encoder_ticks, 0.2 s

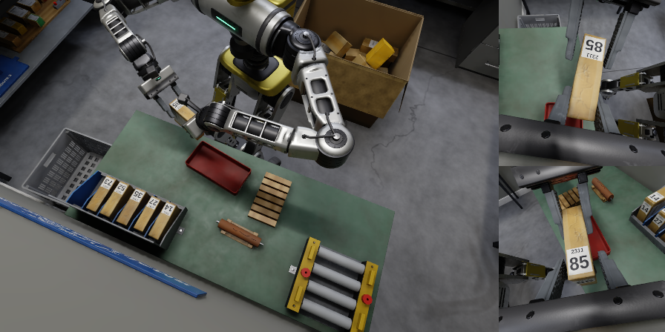R joints 57 46 -63 127 -95 59 -17, 341 -7 207, 3 73 -68, 100 -3 1, 50. L joints 92 55 -98 127 -77 49 -26, 343 60 202, -1 -61 -79, -100 3 0, 32. Torso joints 440. Base. Camera 608 490 987, -32 -23 -92, -66 75 4
2693,2569,1333,3497,966,2721,1858,50,3093,2671,933,3489,1168,2605,1750,32,440,0,0,2048

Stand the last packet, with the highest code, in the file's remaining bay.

2693,2569,1334,3496,968,2721,1858,50,3093,2672,934,3489,1169,2604,1749,27,440,0,0,2048
